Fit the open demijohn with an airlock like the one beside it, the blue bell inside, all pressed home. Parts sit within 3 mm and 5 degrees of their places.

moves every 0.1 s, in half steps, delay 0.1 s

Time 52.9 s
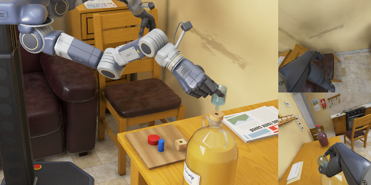C527 R564631518579559514517500401022t515521624i514572625m507545563r490543556l478542551e481644592 L515664726503600495440498420096t515512623i521394624m504394625r487393622l472396602e454619772

Rt501522494
hold
hold
hold
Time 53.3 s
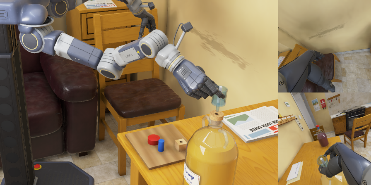C527 R564631518580559513516500401022t515521624i514572625m507545563r490543556l478542551e481644592 L515664727503600495440498420096t515512623i521394624m504394625r487393622l472396602e454619772

R496498502
hold
R496498502
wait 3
R498502503
R500506504499500502500
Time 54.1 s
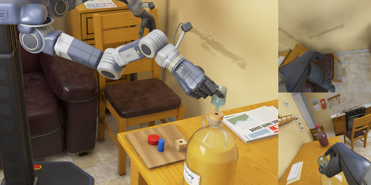C527 R564631518580559513516500401022t515521624i514572625m507545563r490543556l478542551e481644592 L515664727503600495440498420096t515512623i521394624m504394625r487393622l472396602e454619772

R500508504
R498508503
R497508501
R497508501
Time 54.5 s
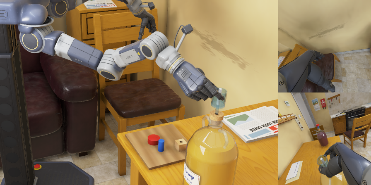C527 R564634519579560513516500401022t515521624i514572625m507545563r490543556l478542551e481646593 L515664727503600495440498420096t515512623i521394624m504394625r487393622l472396602e454619772

R497510501
R497510501
R497510501
R496510502
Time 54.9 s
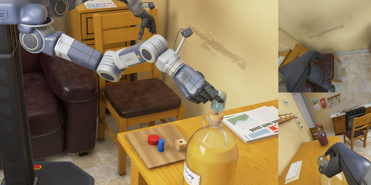C527 R564636519579560513516500401022t515521624i514572625m507545563r490543556l478542551e480647593 L515664727503600495440498420096t515512623i521394624m504394625r487393622l472396602e454619772

R496508502
R497508501
R497508501
R496510500
